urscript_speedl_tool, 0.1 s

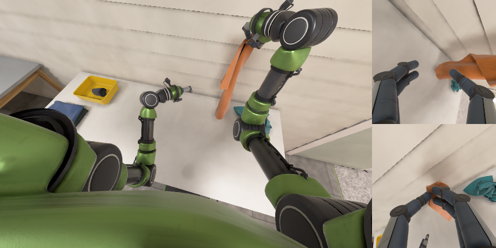R 256 266 524, 16 66 74, 77 38 -51, 0, tips 0 -13 145, 12 3 146, -12 4 145. L -8 544 491, 44 70 56, 80 -59 10, 60, tips 0 39 145, 12 -38 147, -12 -38 146. Base. Camera 1645, 0 88 48, 100 0 0

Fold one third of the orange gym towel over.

speedl(in_tool([0.000, 0.000, 0.000, 0.00, 0.00, 0.00]), a=5) # right
rq_move(255) # right
set_thumb([0.000, 0.000, 0.000]) # right
set_index([0.000, 0.000, 0.000]) # right
set_middle([0.000, 0.000, 0.000]) # right
speedl(in_tool([0.000, 0.000, 0.000, 0.00, 0.00, 0.00]), a=5) # left
rq_move(133) # left
set_thumb([0.000, 0.000, 0.000]) # left
set_index([0.000, 0.000, 0.000]) # left
set_middle([0.000, 0.000, 0.000]) # left
set_base([0.000, 0.000, 0.00])
